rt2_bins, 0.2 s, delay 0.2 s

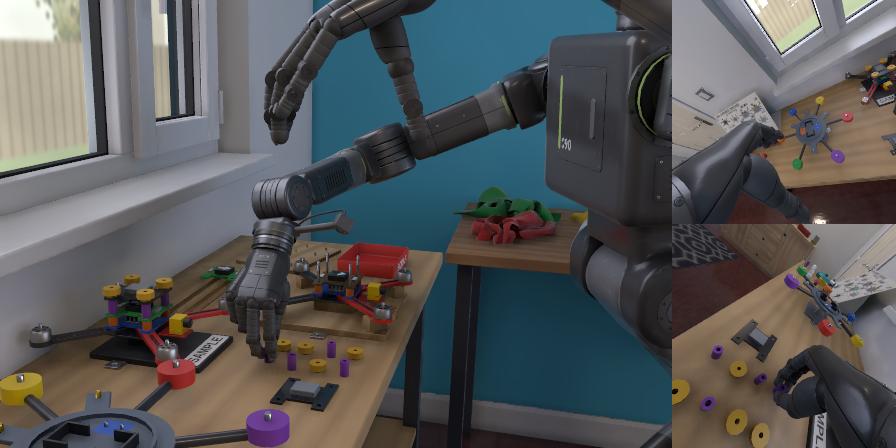R 525 37 787, -1 -1 -100, 33 94 -1, 3, tips 15 38 124, 24 57 126, 6 55 125, -10 42 56, -22 42 51. L 449 386 1136, 0 0 -100, -100 0 0, 96, tips 15 12 123, 21 -106 124, 4 -106 125, -13 -107 122, -28 -104 102. Camera 509 978 1194, -8 -97 -23, -100 8 2

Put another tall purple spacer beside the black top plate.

0 128 128 127 128 128 128 255 128 128 128 128 128 128 128 128 128 128 128 128 128 128 128 128 128 128 128 128 128 0 128 128 128 128 128 128 128 128 128 128 128 128 128 128 128
